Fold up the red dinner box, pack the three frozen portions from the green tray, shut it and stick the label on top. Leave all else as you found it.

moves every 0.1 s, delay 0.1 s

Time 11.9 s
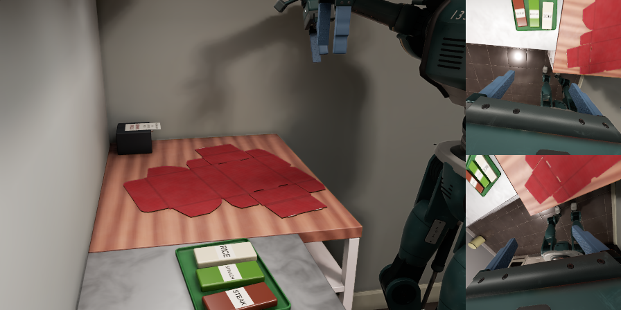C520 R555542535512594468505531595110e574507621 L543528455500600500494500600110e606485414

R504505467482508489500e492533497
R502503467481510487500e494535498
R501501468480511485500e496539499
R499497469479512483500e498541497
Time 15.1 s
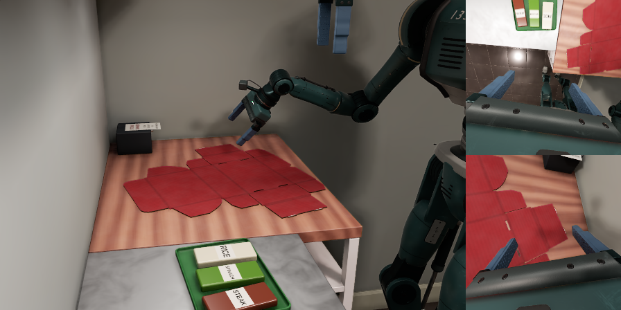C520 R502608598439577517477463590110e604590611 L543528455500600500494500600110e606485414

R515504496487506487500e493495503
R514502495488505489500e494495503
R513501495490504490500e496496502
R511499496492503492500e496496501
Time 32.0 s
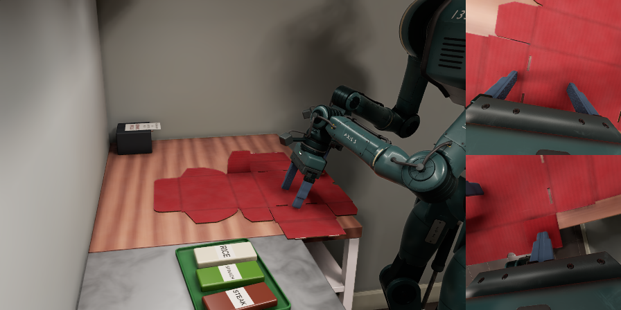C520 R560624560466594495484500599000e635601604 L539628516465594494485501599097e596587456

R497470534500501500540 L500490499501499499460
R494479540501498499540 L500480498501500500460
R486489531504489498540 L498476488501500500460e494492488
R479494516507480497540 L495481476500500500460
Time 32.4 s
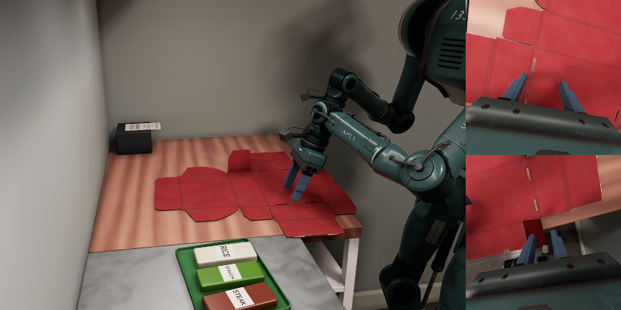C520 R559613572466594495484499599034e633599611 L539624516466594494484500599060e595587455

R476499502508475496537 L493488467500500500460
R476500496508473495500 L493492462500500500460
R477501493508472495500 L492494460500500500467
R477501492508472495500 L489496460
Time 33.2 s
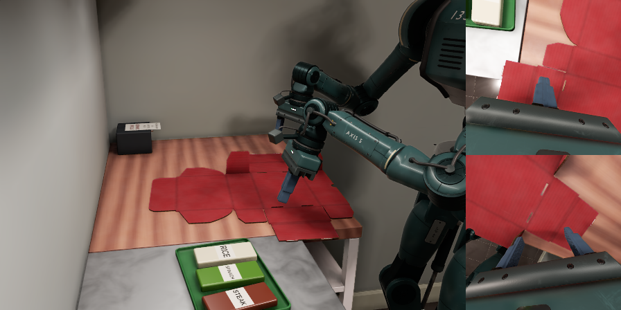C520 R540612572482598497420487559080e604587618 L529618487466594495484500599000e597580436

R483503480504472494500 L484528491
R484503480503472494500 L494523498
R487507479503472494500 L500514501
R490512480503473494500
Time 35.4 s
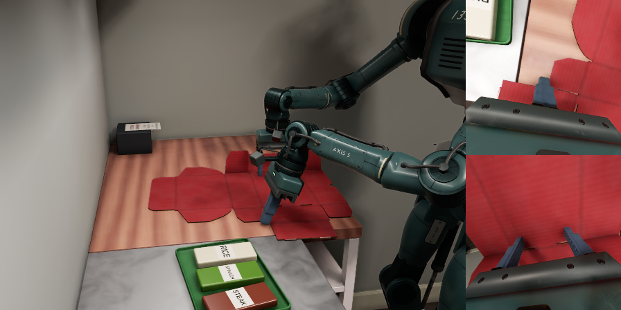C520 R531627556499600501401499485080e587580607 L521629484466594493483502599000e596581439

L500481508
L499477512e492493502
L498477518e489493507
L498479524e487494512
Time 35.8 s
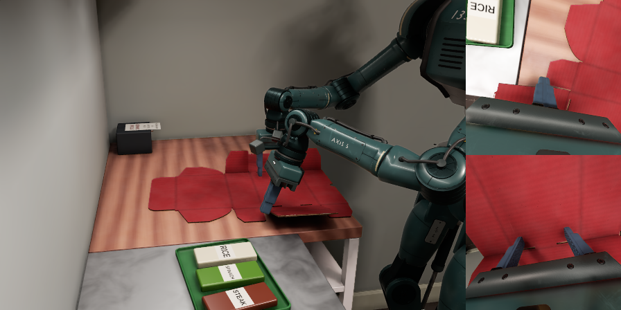C520 R531627556499600501401499485080e587580607 L521622486466594494484501599000e594580439

L496484523
L495488525
L495496527
L495504529
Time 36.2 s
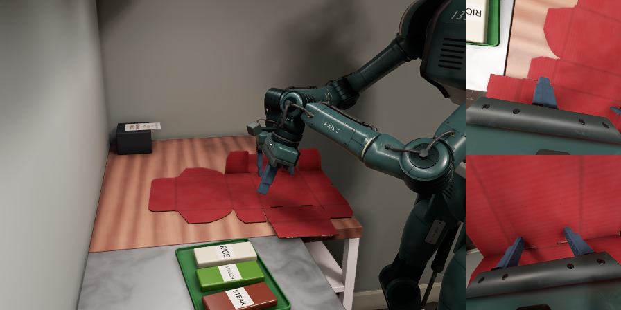C520 R531627555499600500401499485080e587580606 L519615497466594495484500599000e589578445

L494512529
L494519527
L496525521
L497528515
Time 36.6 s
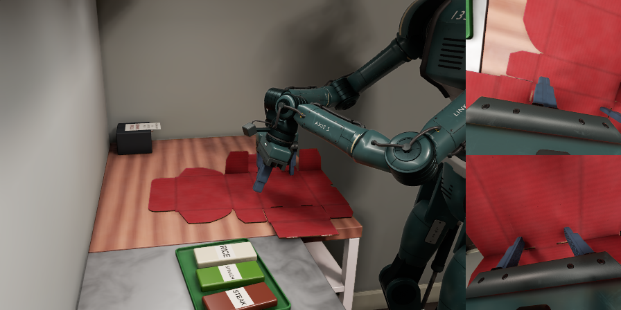C520 R531627555499600500401499485080e587580606 L517621508466594495484500599000e586578456

L498519508
hold
hold
hold
R503508503 L501489480500502500500
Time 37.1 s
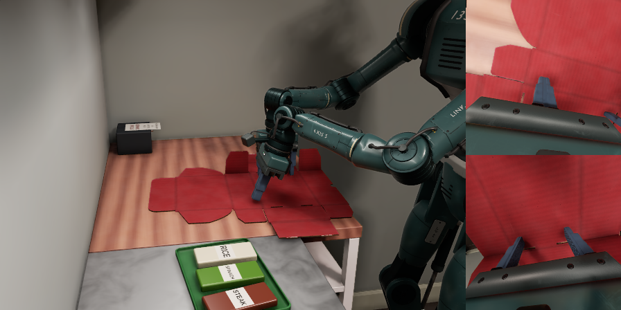C520 R531627555499600500401499485080e587580606 L517627511466594495484500599000e587579460

R504509505 L503479460500503500500
R504511506 L506482447e510496453
R503513505 L509494448500500499500e515497455
L508507454500498499500
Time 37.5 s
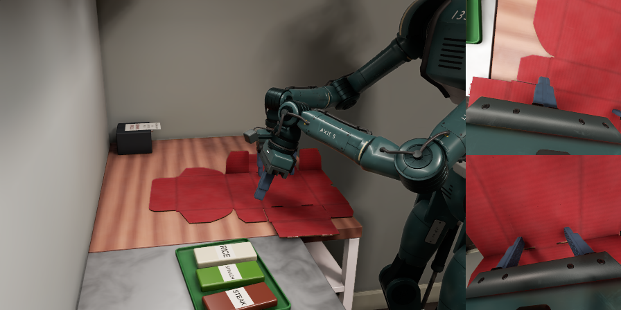C520 R531627556499600500401499485080e587580607 L518621498466594496487500599000e589579447

L505518465
L502524480
L500523494
L499514501
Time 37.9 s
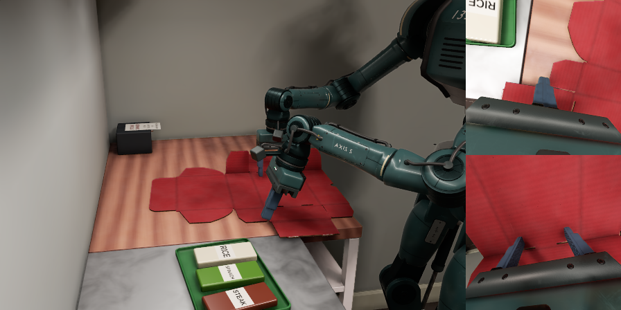C520 R531627556499600499401499484080e587580607 L521627482466594496485499599000e596580436

hold
L499504501
hold
L499503501
L499496501
R503513504 L499489501
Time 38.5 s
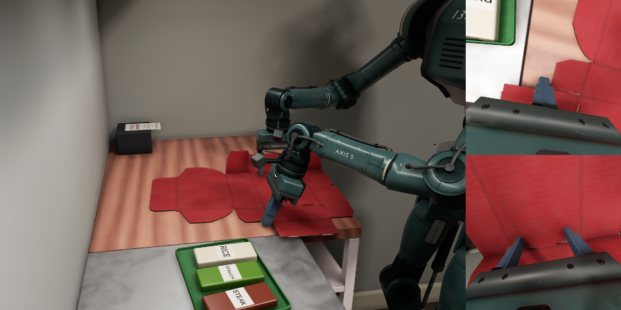C520 R531627556499600499401499484080e587580607 L522629482466594495485500599000e597581437

R505513506501500499500 L498489501
R507513507501499499500
R509513508501498499500
R509513507501498499500
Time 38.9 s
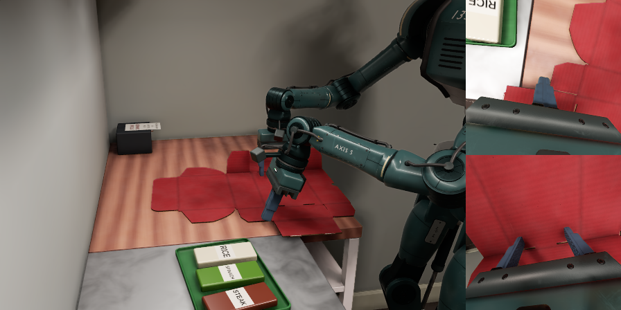C520 R532627557499600499401499483080e588580608 L521626482466594495485500599000e596580436

R507513506
hold
R504513503501500499500
hold
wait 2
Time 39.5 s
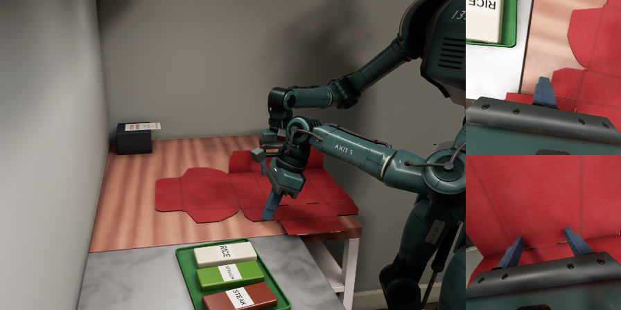C520 R533627558499600500402499482080e589580610 L521626482466594495485500599000e596580436

hold
L499502501
hold
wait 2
L497508498
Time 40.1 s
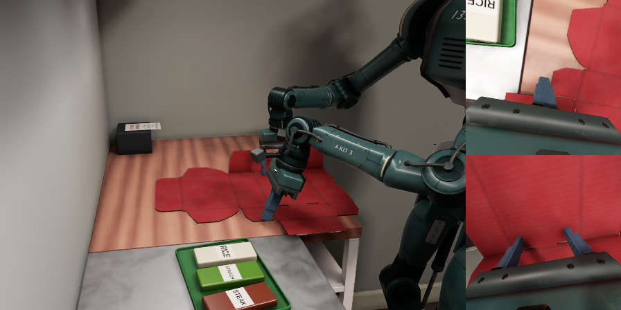C520 R533627558499600500402499482080e589580610 L521626483466594495485500599000e596580436

L496515497
R503513503 L497513498
hold
hold
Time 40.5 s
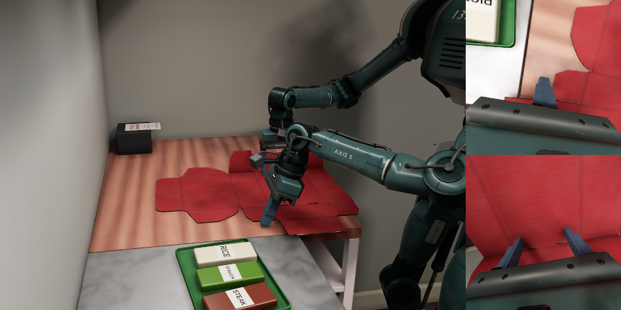C520 R533627558499600500402499481080e589580610 L521629482466594495485499599000e596581437

L498503503
L498502507
L497502511
L497502513
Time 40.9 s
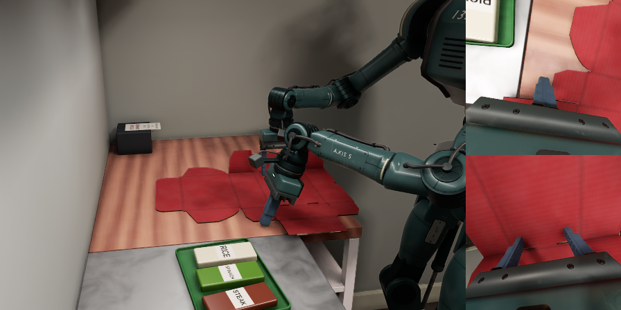C520 R533627558499600500402499481080e589580610 L521629483467594495485500599000e596581438

L497502511
hold
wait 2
L498503505
L498503507
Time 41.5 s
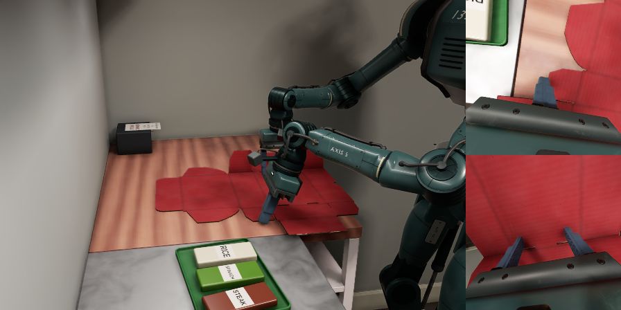C520 R533627558499600500402499482080e589580610 L520629485467594494485501599000e595581440

L498503507501501500500
hold
hold
L499496506
L499490506
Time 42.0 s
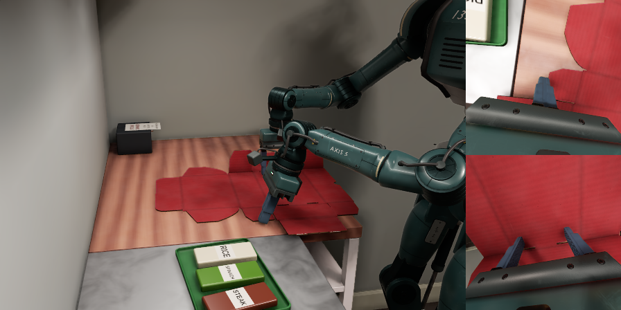C520 R533627558499600500402499482080e589580610 L520629485467594494485501599000e595581440

L498482508
L498478512
L497477518
L497479523
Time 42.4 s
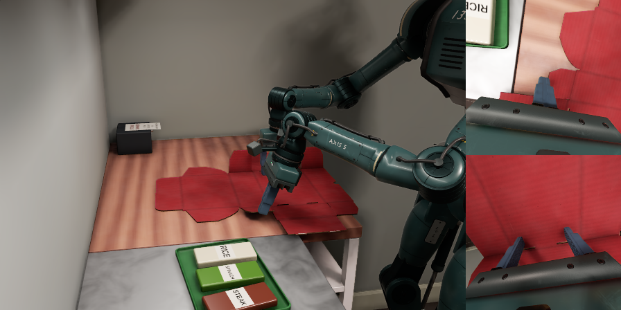C520 R533627558499600500402499482080e589580610 L520623487466594494485501599000e593579441

L497485527e487494514
L497491530
L496500531
L494504530
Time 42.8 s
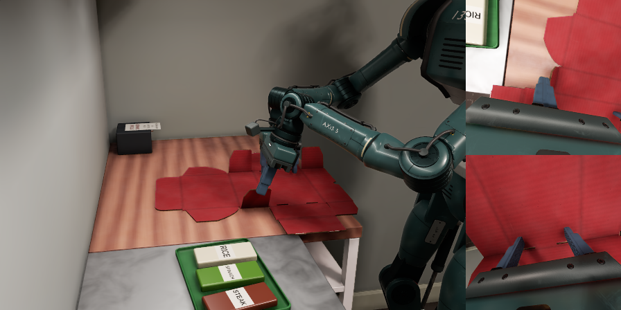C520 R533627559499600500402499482080e589580610 L519616497466594495485500599000e588577446

L494513529
L494520527
L496526522
L497529515
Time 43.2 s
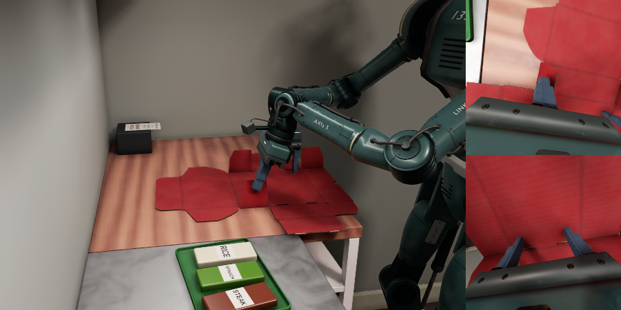C520 R533627559499600500402499482080e589580610 L517620509466594495485500599000e585577457

L498520507
L498508502
hold
hold
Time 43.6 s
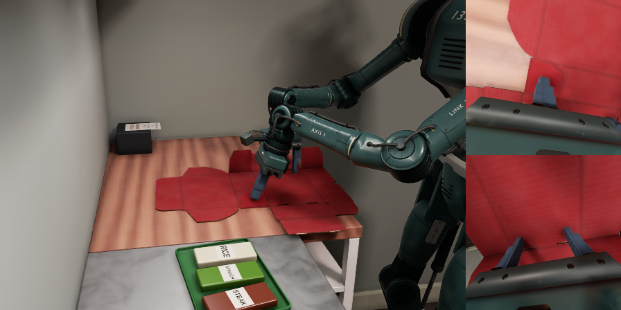C520 R533627558499600500402499482080e589580610 L516627513466594495485500599000e586579461

L500486488
L502471475
L505469462
L511479460e509497461
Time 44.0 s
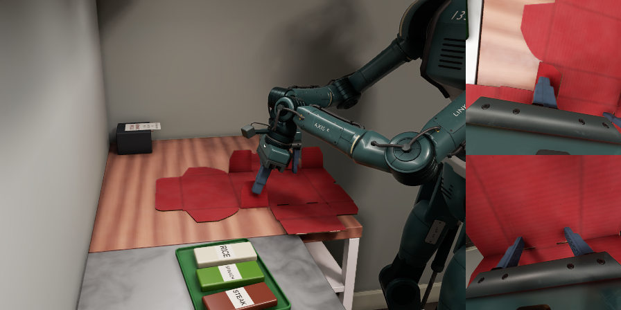C520 R533627558499600500402499482080e589580610 L517619506466594495486500599000e586578456

L527492469
L543501482
L553507491
L554508493
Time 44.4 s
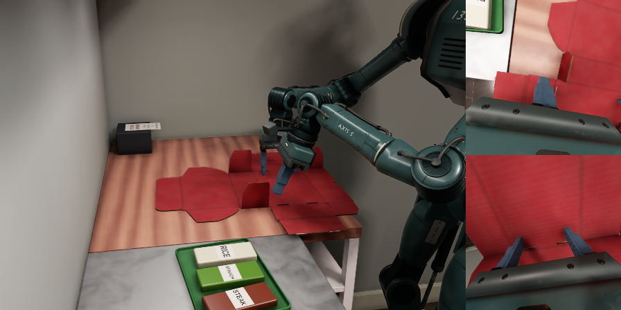C520 R533627558499600500402499482080e589580610 L531616494466594496486499599000e593580441

L554508494
L555508494e530508478
L555508494e530506479
L553509494e531505481
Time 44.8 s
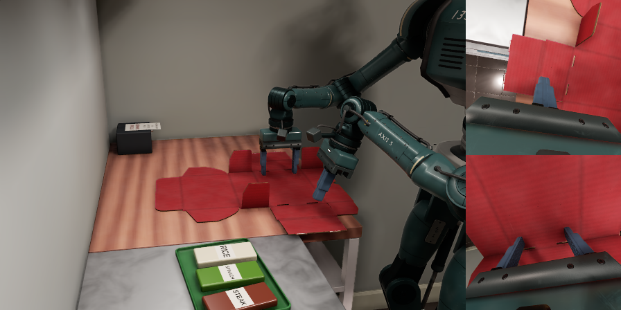C520 R533627558499600500402499482080e589580610 L554618492466594495486500599000e606585432

L547516495e530505484
L537522496
L521526499
L506526502
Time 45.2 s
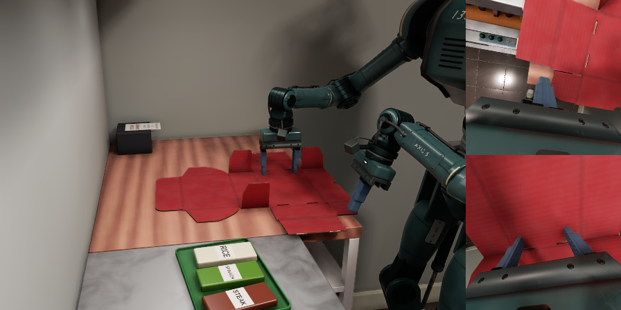C520 R533627558499600500402499482080e589580610 L573625490466594495485500599000e619587425

L498519507
L497509511
L496506514
L496501517
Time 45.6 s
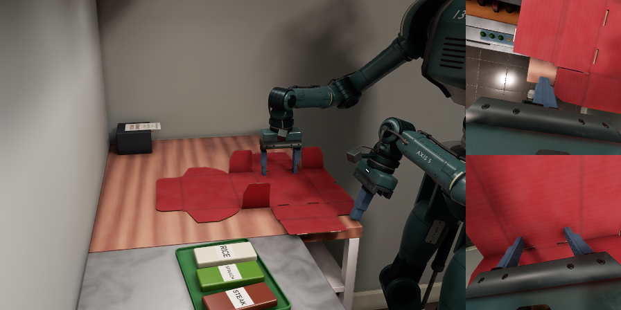C520 R533627558499600500402499481080e589580610 L574629490466594493484502599000e621588426

L496493517
L496483510
L496476514
L495476520
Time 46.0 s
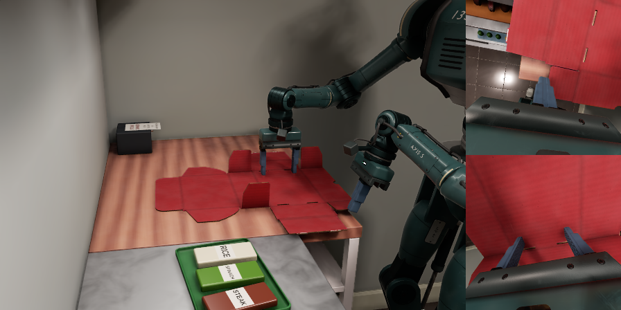C520 R533627559499600500402499481080e589580610 L573626495467594494485501599000e618590430

L494479526
L493484530
L493493534e483504529
R505513496499501498500 L493503536e486504529
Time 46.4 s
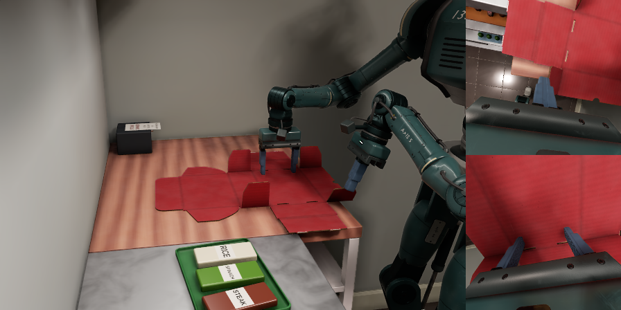C520 R533627559499600501402499480080e589580610 L572616504466594494485501599000e611592439

L493509532e491504526
R504513500 L494516530e496504523
L495525524e501505517
L496529517e504505510
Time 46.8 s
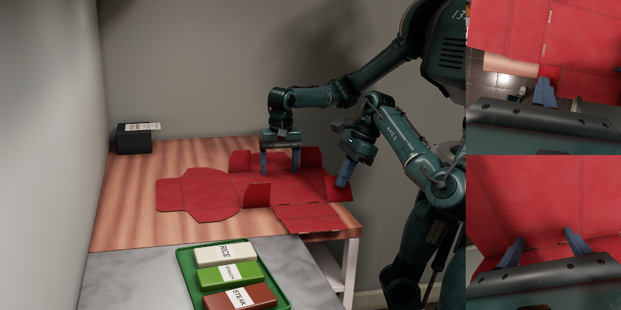C520 R533627559499600500402499481080e589580610 L569621518466594495485500599000e607593451

L498521508
L499508503
hold
hold
L504487492501498499540
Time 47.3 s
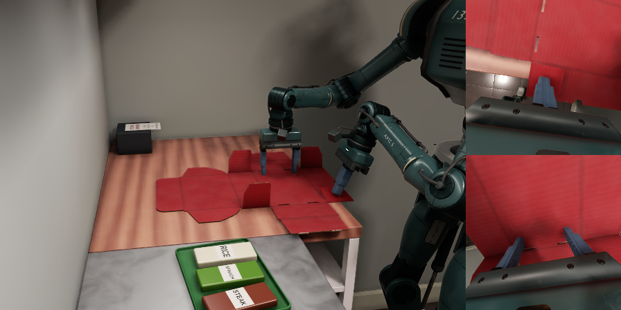C520 R533627559499600500402499481080e589580610 L569627520466594495485500599000e608595454

L510472482500498499540
L512467474498504501540
L512472474496513502540
L511478482494522504532
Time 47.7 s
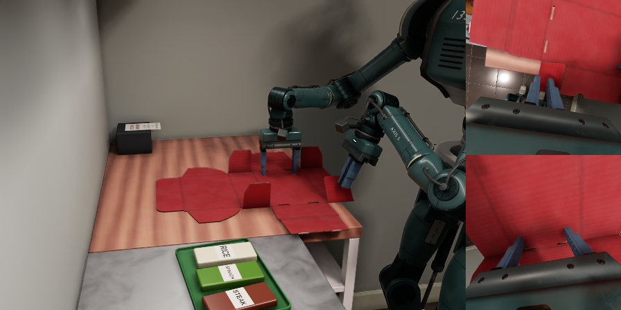C520 R533627558499600500402499481080e589580610 L573618514466594495486501599018e608594449

L510483492492527504500e488485479
L508488502491528505500e484485488
L505493509490528506500
L503498518490528507500
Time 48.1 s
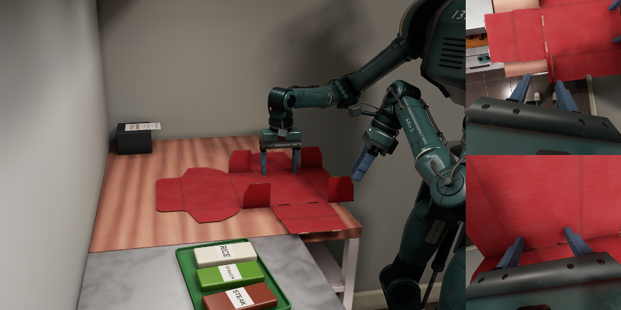C520 R533627558499600500402499481080e589580610 L577610510458591499521511597050e604588441

L501501524491528507500
L500503527491528507500
L500504527491528507500
L500505529491528508500
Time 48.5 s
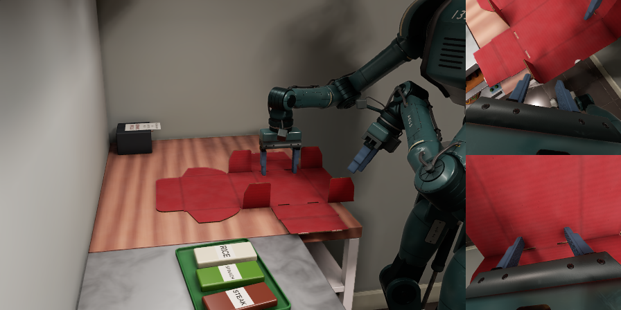C520 R533627558499600500402499481080e589580610 L578610517451587505553525581050e597584444

L499507530491528508500e481488514
L495513532490527508500
L490519534490526509500
L485526535491523509500
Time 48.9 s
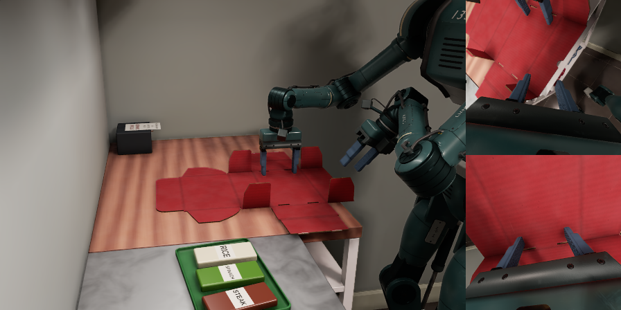C520 R533627558499600500402499481080e589580610 L578613531444582516578544545050e589580450

L483530533492520508500
L486533522495512505500
L491531509498505502500e501503505
L496521501
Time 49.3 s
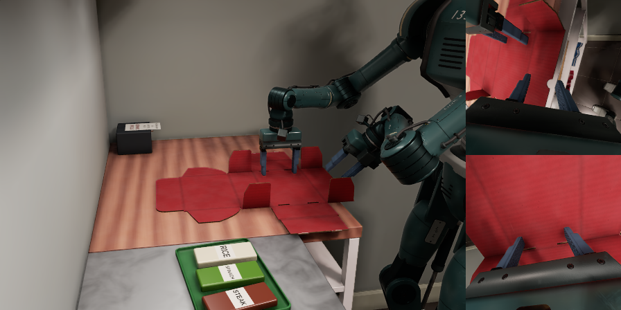C520 R533627558499600500402499481080e589580610 L572625544441577523580557516050e586578458

L498508500
hold
hold
L491497499
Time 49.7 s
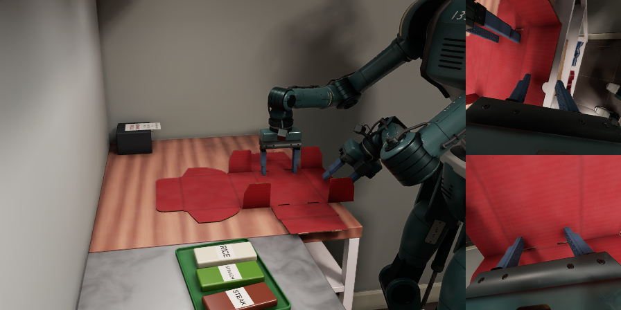C520 R533627558499600500402499481080e589580610 L571630545441577524580558515050e586579459

L484492497
L484483497500500499500
L489476498501501497500
L486474498502500492500
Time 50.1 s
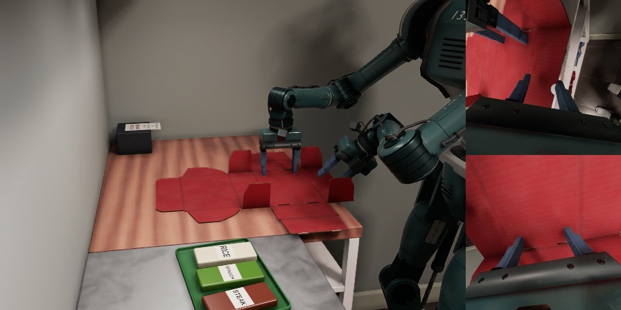C520 R533627558499600500402499481080e589580610 L567627544442578524581557515051e585577457

L482479498503499486500
L480484498503499482500
L478488498504499482500
L476491497504499482500
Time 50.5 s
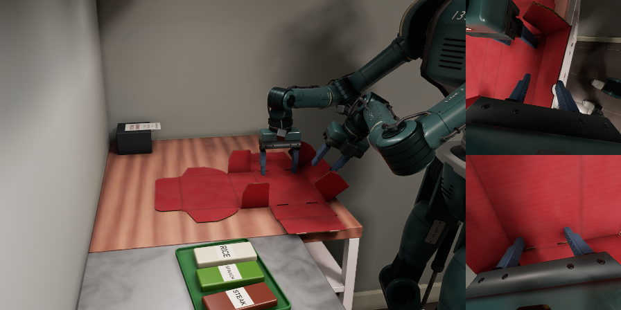C520 R533627558499600500402499482080e588580610 L563618543458587527591539516051e581571453

L476494496503499481500
L475497495503499481500
L477500496503499483500
L484501497502499489500e497494500
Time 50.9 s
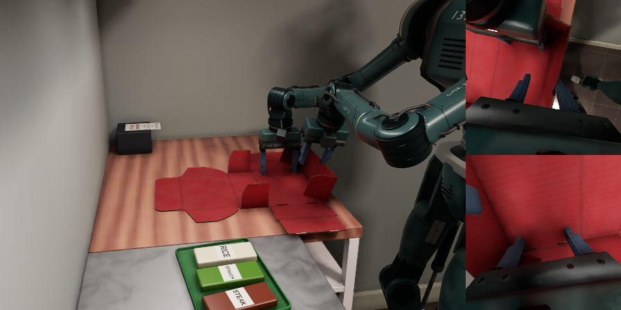C520 R533627558499600500402499482080e588580610 L555615542483593532598512517051e579566451

hold
hold
L497501499
L498502500500500500460
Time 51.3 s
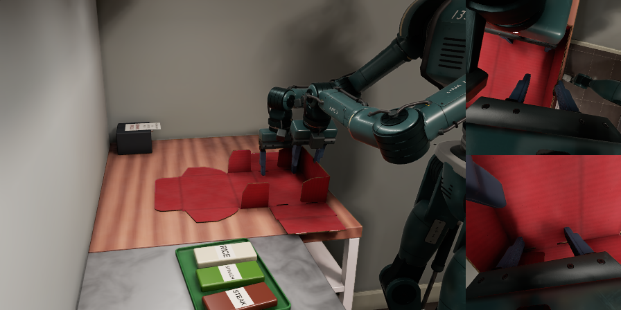C520 R533627558499600500402499482080e588580610 L551615541492594534598502518050e578565451

L503503501500500500460
L508505503500500499460
L510506504500499499468
L510506505500499499500
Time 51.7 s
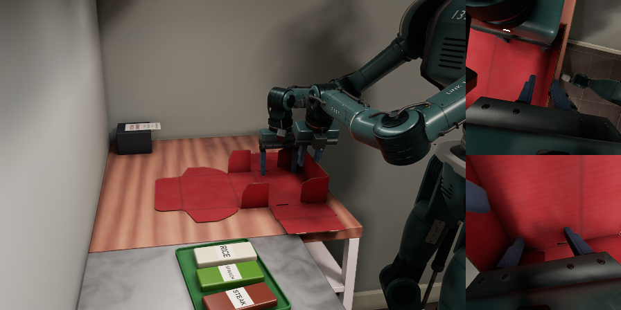C520 R533627558499600500402499482080e588580610 L554615542493594534598501518027e578565451

L506505503
L502503502
hold
L499502500
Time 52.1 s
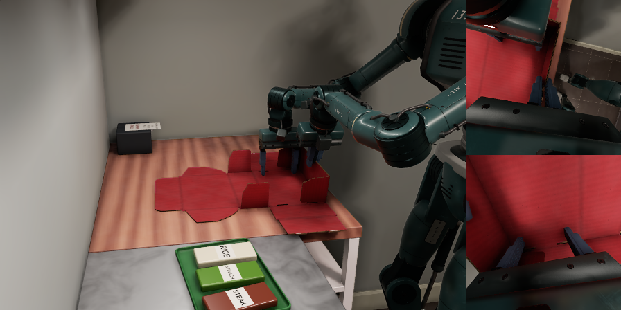C520 R533627558499600500402499482080e588580610 L556616543493594534598500518007e579567451

hold
hold
L498502500499500499497
hold
L499502500500500500500
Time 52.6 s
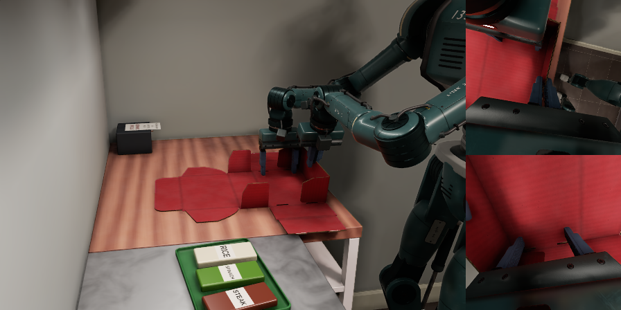C520 R533627558499600500402499482080e588580610 L556616543494594534598500518004e579567452

hold
L499502500500499499497
L499502500500499499500
hold
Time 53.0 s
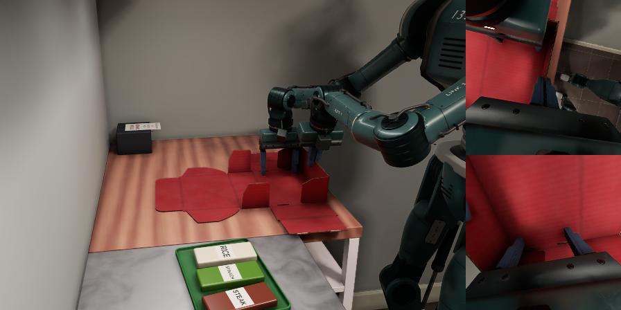C520 R533627558499600500402499481080e589580610 L556616543494594534598500517002e579567452

L499502500500499499505
hold
hold
hold
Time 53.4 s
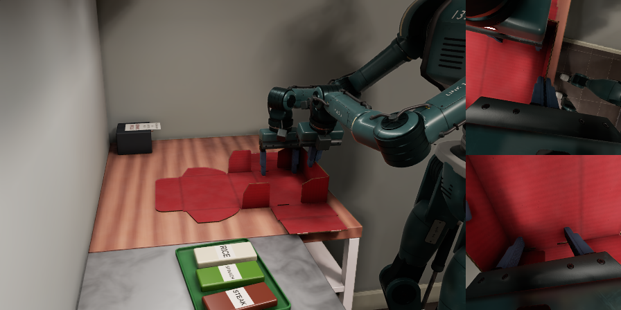C520 R533627558499600500402499481080e589580610 L556616543494594534598500517002e579567452

hold
R501510501501501499508 L500507500
R498506501501502499500 L501512500
R495502500 L502513500
R492496500500502499500
R484487499499502499500
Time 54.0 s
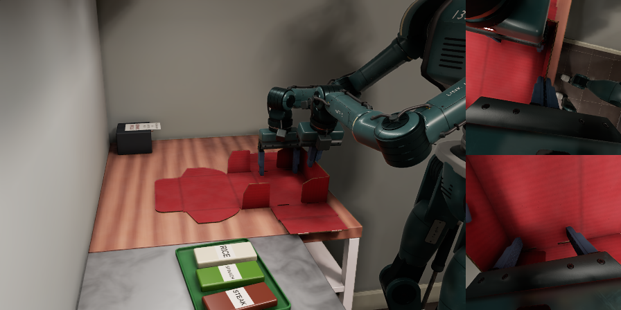C520 R533627558499600500402499482088e588580609 L556616543492594534598501518003e579567452

R475480497
R465483496498501499500
R458490496497500499500
R455493496
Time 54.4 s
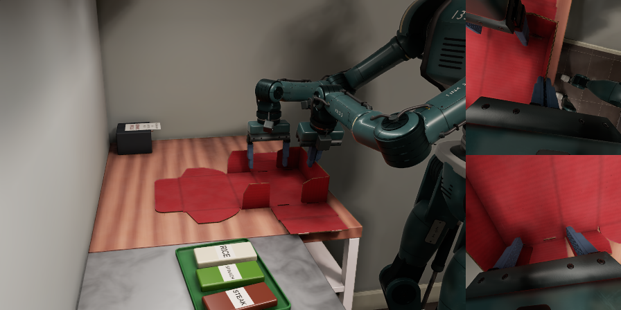C520 R523620557500600499401500484088e581575604 L556616543492594534598501518003e579567452

R457493496498500500500
R473496497
R489499499
hold
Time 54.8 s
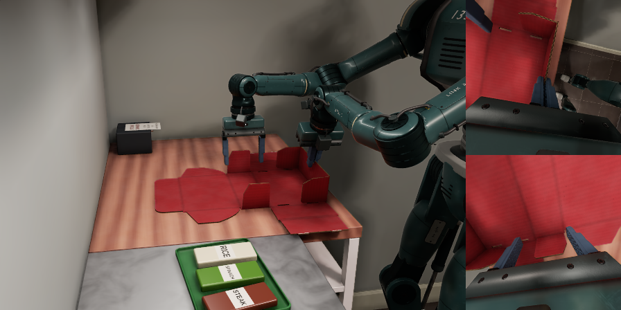C520 R507617555501600496401500484088e573567594 L556616543493594534598501518002e579567452

hold
hold
hold
R499502501
R499503501
